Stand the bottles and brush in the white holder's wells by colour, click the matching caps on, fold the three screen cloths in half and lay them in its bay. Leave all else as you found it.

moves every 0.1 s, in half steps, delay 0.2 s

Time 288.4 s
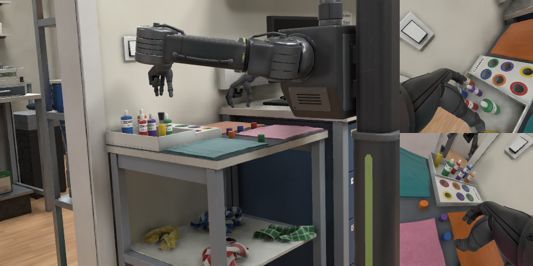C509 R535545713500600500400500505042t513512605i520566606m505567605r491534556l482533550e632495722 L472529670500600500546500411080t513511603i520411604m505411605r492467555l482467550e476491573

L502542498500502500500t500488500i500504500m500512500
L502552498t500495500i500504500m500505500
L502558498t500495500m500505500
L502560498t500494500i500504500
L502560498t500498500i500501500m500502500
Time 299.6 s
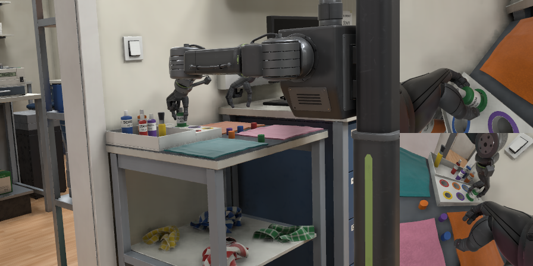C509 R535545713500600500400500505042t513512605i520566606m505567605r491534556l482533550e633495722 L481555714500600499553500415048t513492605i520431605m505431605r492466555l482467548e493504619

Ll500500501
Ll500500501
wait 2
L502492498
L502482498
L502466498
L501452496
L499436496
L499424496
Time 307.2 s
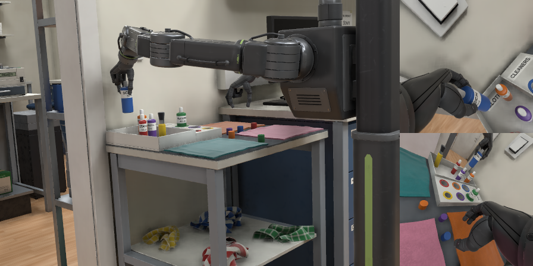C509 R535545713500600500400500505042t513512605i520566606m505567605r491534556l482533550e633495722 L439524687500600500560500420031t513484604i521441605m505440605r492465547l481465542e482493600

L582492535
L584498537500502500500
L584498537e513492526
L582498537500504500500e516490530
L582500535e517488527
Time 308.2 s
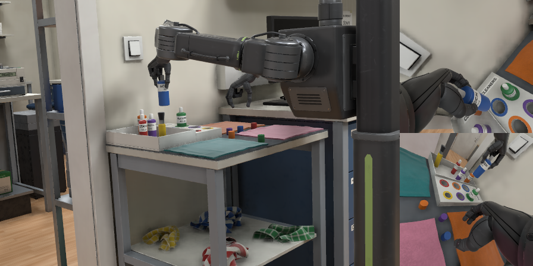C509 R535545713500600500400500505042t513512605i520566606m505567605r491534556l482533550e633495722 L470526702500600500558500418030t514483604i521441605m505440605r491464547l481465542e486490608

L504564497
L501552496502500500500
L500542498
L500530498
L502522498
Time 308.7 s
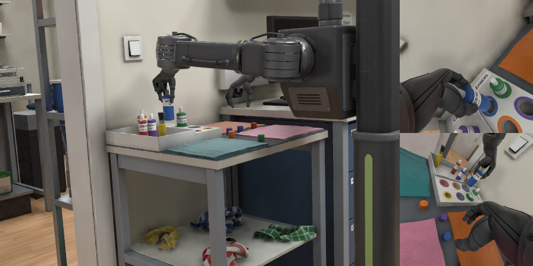C509 R535545713500600500400500505042t513512605i520566606m505567605r491534556l482533550e633495722 L471539703500600500558500418030t514484605i520441605m504440605r491464547l481465542e485497607

hold
hold
hold
L499498496
Lt501476493i498512497
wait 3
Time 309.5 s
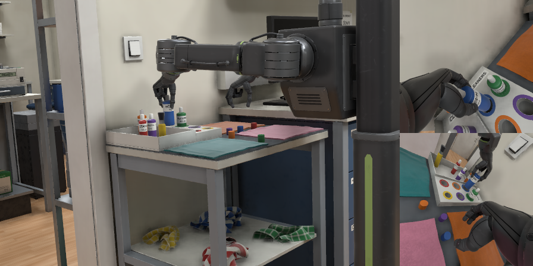C509 R535545713500600500400500505042t513512605i520566606m505567605r491534556l482533550e633495722 L471542703500600500558500418030t514484604i520440605m504440605r491464547l481465542e485498607

L500500498
L497504496
L495508497
L495510497t500477493
L497512496
L500512498
L502514498e502500502
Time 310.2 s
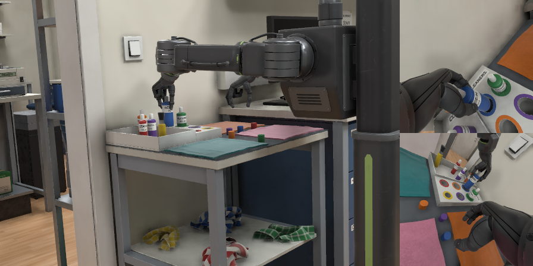C509 R535545713500600500400500505042t513512605i520566606m505567605r491534556l482533550e633495722 L470543703500600500558500418030t513483604i520440605m504440605r491464547l481465542e485499607

L502512498e502500502
L502512498
L502512498
L500514498
L499514496
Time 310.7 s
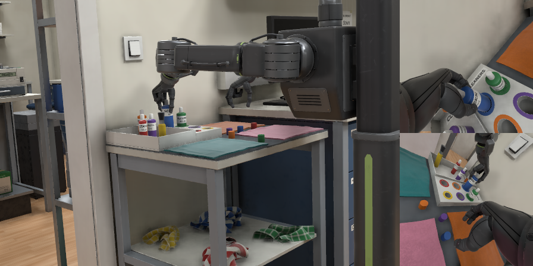C509 R535545713500600500400500505042t513512605i520566606m505567605r491534556l482533550e633495721 L470546703500600500558500418030t513484604i520441605m504440605r491464547l481465542e485500607

L499514496
L501512496
L502512498
L502512498
L500514498
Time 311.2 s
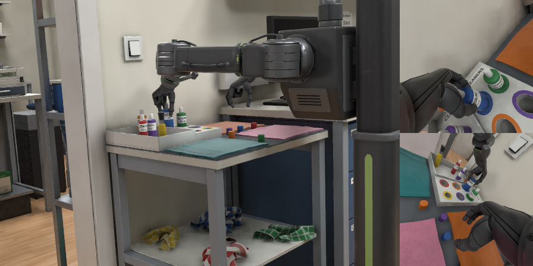C509 R535545713500600500400500505042t513512605i520566606m505567605r491534556l482533550e633495721 L470549703500600500558500418030t513484604i520441605m504440605r491464547l481465542e485502607

L500514498m501513495
L500512498
L502508498
L499498496
hold
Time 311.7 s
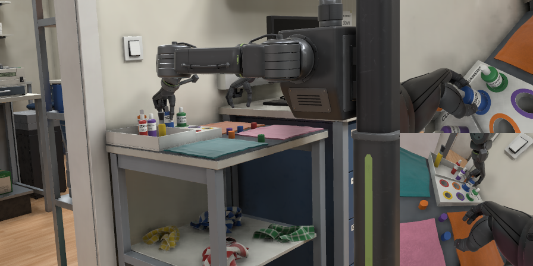C509 R535545713499600500400499505042t513512605i520566606m505567605r491534556l482533550e633495721 L470552703500600500558500418030t513484604i520441605m506440605r491464547l481465542e485503608

hold
hold
hold
hold
Lt501485497i499507499m499507498
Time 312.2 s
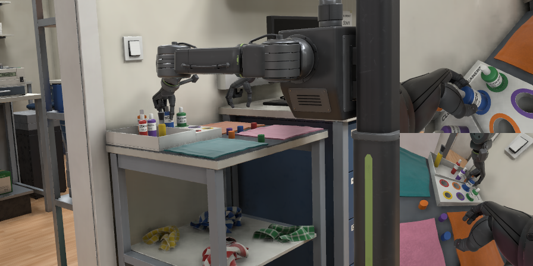C509 R535545713500600500400500505042t513512605i520566606m505567605r491534556l482533550e633495722 L470552703500600500558500418031t513484604i520441605m506441605r491464547l481465542e485503607

Lt500497500i500501500m500501500
Lt500501500i500499500m500499500
Lt500502500i500499500m501499500
Lt500502500i500498500m500498500
Lt500502500i500497500m500498500
Lt500506500i500492500m500493500r500501502l500501502
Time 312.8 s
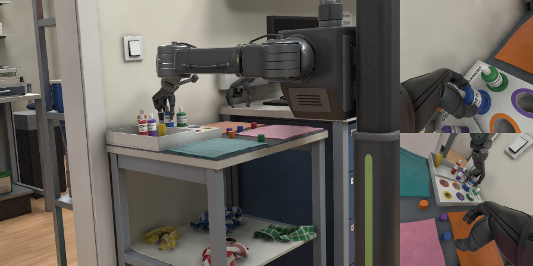C509 R535545713500600500400500505042t513512605i520566606m505567605r491534556l482533550e633495721 L470552703500600500558500418035t513487604i520439605m506439605r491464547l481465542e485503607

L502498498t500505500i500492500m500493500r500501503
Lt500503500r500502506l501501505
Lm499497500
Lr500500503l501500502
Lr500500502l500500501
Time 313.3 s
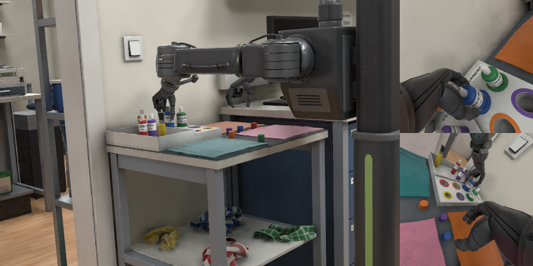C509 R535545713500600500400500505042t513512605i520566606m505567605r491534556l482533550e633495721 L470552703500600500558500418048t513492604i521431605m506431605r491466552l482467547e485503607

Li499500500l500500501
Lr500500502
Ll500500501
Ll500500501
hold
Lr500501501
Ll501500501
L502494498
L502486498
L502472498
L502456498l500501500
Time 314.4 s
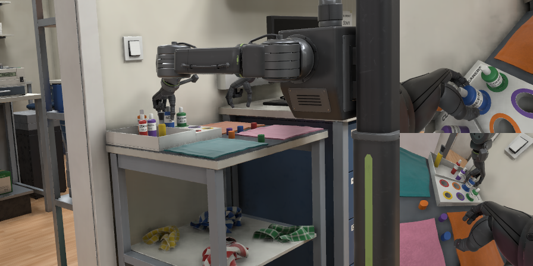C509 R535545713500600500400500505042t513512605i520566606m505567605r491534556l482533550e633495721 L470551703500600500558500418048t513492604i520430605m505430605r491467556l482467550e485502607

L501440496
L499428496t500499500
L489428494500504500500
L474434491500510500500i500501500m500501500
L453452486500518500500t500499500
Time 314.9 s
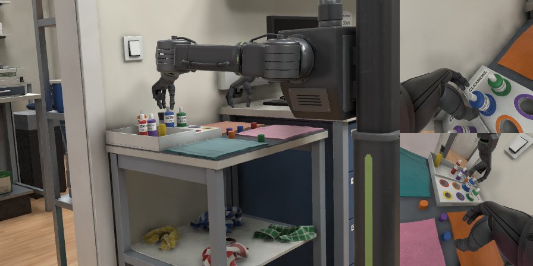C509 R535545713500600500400500505042t513512605i520566606m505567605r491534556l482533550e633495721 L470540703500600500557500418048t513491604i520430605m505430605r491467556l482468550e485498607

L435474482500524500500t500498500i500502500
L423488480500528500500t500494500i500502500m500502500r500499499
L421498478500530500500t500499500i500501500m500501500
L427512481500528502500t500495500i500503500m500503500
L436528484500524502500t500501500i501500500m500501500
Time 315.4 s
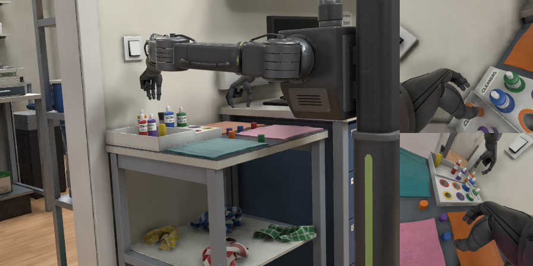C509 R535545713500600500400500505042t513512605i520566606m505567605r491534556l482533550e633495722 L457534700501600500543499410042t513487604i520432605m505432605r491466555l482468550e484498606

L457548488500516502500r500500501
L476562492i500499500m500499500
L493568495e500532502
L499562496e500528502
L501554496e500520502
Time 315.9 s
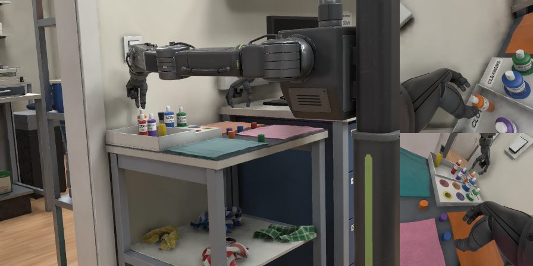C509 R535545713500600500400500505042t513512605i520566606m505567605r491534556l482533550e633495721 L448543698500600500533500406043t513488604i520433605m505433605r491466556l482468550e485504608

L502542498e504520501
L502532498
L502522498
L502512498
hold
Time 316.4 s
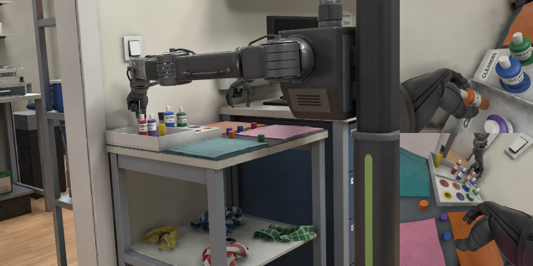C509 R535545713500600500400500505042t513512605i520566606m505567605r491534556l482533550e633495721 L448552698500600500533500406043t513488604i520433605m505433605r491466556l482468550e485508607

hold
Lt500498500i500502500m500501500
Lt500495500i500505500m500505500
hold
Lt500495500i500505500m500505500
Lt500496500i500505500m500505500
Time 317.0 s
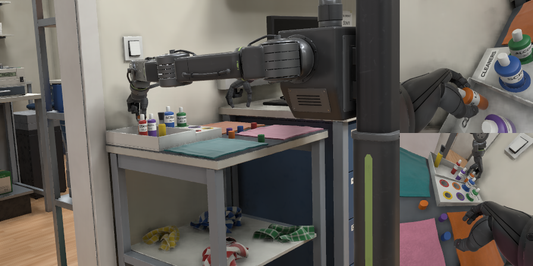C509 R535545713500600500400500505042t513512605i520566606m505567605r491534556l482533550e633495721 L448553698500600500533500406036t513485605i520436605m505436605r491466556l482468550e485508607

Lt500496500i500505500m500505500
Lt500496500i500505500m500505500
Lt500501500i500505500m500505500
Lt500493498i500503499m500502499r500500499
Lt501483496i499506498m500505498r500500497l500499498
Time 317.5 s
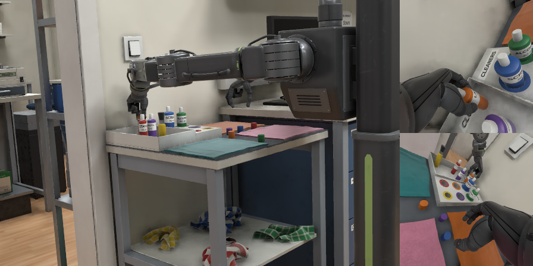C509 R535545713500600500400500505042t513512605i520566606m505567605r491534556l482533550e633495721 L448553698500600500533500406028t513482605i520442606m505442605r491466556l482468550e485508607

Lt502474492i499509497m500508496l501500498
Li499510497m500510496
Lt502477493i498512497m500512496r500500498l501499498
Lr500500498l501500498
Lr500500498
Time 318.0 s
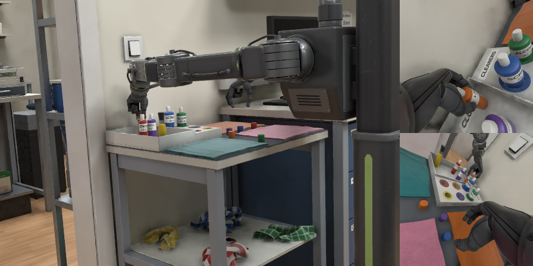C509 R535545713500600500400500505042t513512605i520566606m505567605r491534556l482533550e633495721 L448553698500600500533500406025t513479604i520442605m505442605r491466553l483467548e485508607

Lr500500498l500500498
hold
L501496496r500500498l500500498
L501488496
L501476496r500499498l500499499
L502460498
L502442498
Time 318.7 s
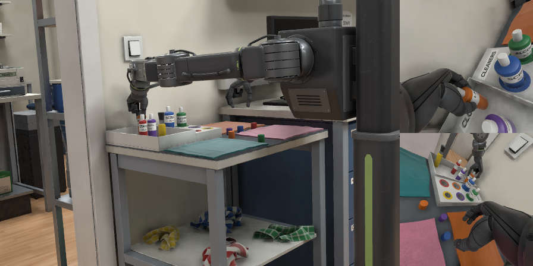C509 R535545713500600500400500505042t513512605i520566606m505567605r491534556l482533550e633495721 L448552698500600500533500406025t513480604i520443605m505442605r492466549l482467544e485507607

L504424497
L503414495r500499499l500499499
L503406495
L507408495
L521414494500504500500
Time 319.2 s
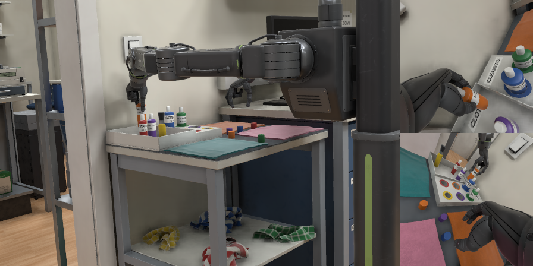C509 R535545713500600500400500505042t513512605i520566606m505567605r491534556l482533550e633495721 L448539698500600500533500406025t513480604i520443605m505442605r492465548l482465543e485501608

L541428490500508500500e496462489
L563452486500512500500
L580476481500514500500
L590492479500516498500
L594498480500516498500
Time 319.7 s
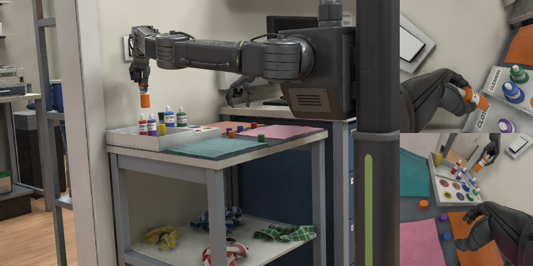C509 R535545713500600500400500505042t513512605i520566606m505567605r491534556l482533550e633495722 L455525697499600500529500404025t513480604i520443605m505442605r492464548l482465543e483494603

L594500480500516498500
L594504480500516498500
L592512481500516498500e491500475
L578528483500514498500
L553552490500510498500
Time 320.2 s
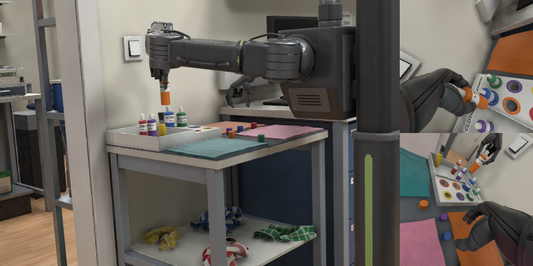C509 R535545713500600500400500505042t513512605i520566606m505567605r491534556l482533550e633495722 L474524693499600500518500402025t513480604i520443605m505442605r492464548l482465543e480494596

L529568493
L511574496
L506566497
L502554498
L502542498
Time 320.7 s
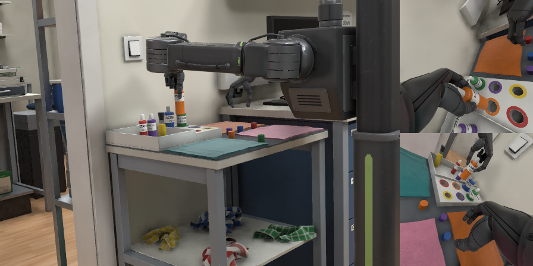C509 R535545713500600500400500505042t513512605i520566606m505567605r491534556l482533550e633495722 L482536692500600500513500401025t513480604i520443605m505442605r492464548l482465543e479499594

L502530498
L502520498
hold
hold
hold
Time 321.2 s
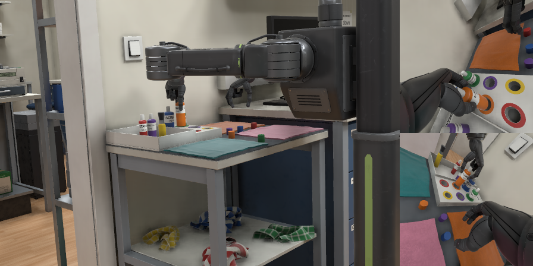C509 R535545713500600500400500505042t513512605i520566606m505567605r491534556l482533550e633495721 L482544692500600500513500401025t513480604i520443605m505442605r492464548l482465543e479503594

hold
L502500498
L502504498
L504508499
L504510499
L502512500
L502512498
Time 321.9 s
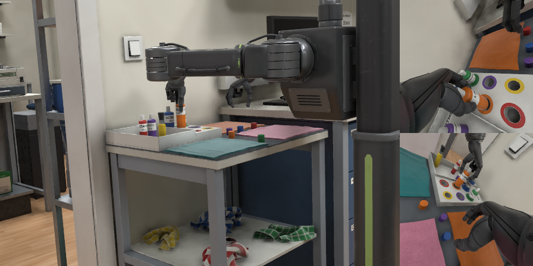C509 R535545713500600500400500505042t513512605i520566606m505567605r491534556l482533550e633495721 L483545692500600500513500401025t513480604i520443605m505442605r492464548l482465543e479503594

L502512498
L502512498
L502512498
L502512498
L502512498
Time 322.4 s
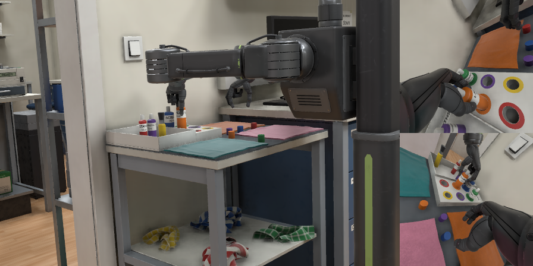C509 R535545713500600500400500505042t513512605i520566606m505567605r491534556l482533550e633495721 L483548692500600500513500401025t513480604i520443605m505442605r492464548l482465543e479505594

L500512498
L500512498
L500512498
L502512498e501500504
L502512498t503477492m499512495r500499499
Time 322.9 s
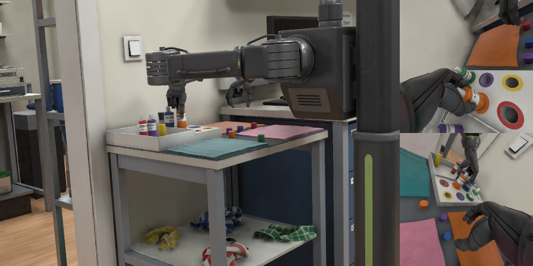C509 R535545713500600500400500505042t513512605i520566606m505567605r491534556l482533550e633495721 L483550692500600500513500401025t513480604i520443605m505442605r492464548l482465543e479506594

L502510498
L502510498
L502510498
L500510498
hold
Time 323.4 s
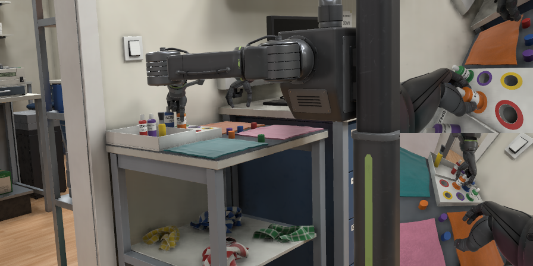C509 R535545713500600500400500505042t513512605i520566606m505567605r491534556l482533550e633495721 L483553692500600500513500401024t514479604i519442605m504442605r492464547l482465543e479507594

L500498498
hold
hold
L502498498
Lt501477493
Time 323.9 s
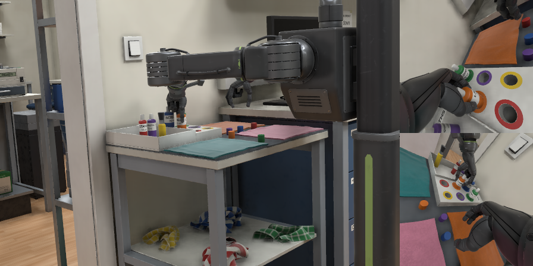C509 R535545713500600500400500505042t513512605i520566606m505567605r491534556l482533550e633495721 L483553692500600500513500401024t514480604i519443605m504443605r492464547l482465543e479507594

hold
Lt500486497i500507498m500507498
Lt500497500i500501500m500501500
Lt500501500i500499500m500499500
Li499498500m500498500
